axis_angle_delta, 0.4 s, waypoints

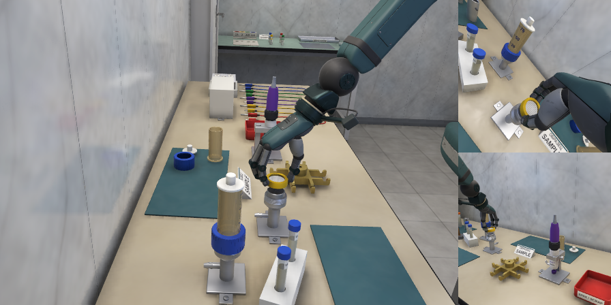R 563 191 127, 0 0 -100, 94 33 0, 40, tips 15 18 124, 21 73 125, 4 74 125. Base. Camera 591 935 514, 9 -91 -41, -99 -12 4

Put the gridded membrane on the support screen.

position: -0.1 0.1 -1.1; rotation: -0.73 -0.33 -0.60 0.2; gripper: 2.5; thumb: 0.1 1.2 -0.2; index: 0.0 -0.8 -0.1; middle: 0.0 -0.5 -0.1
base: 0.0 0.0 0.0
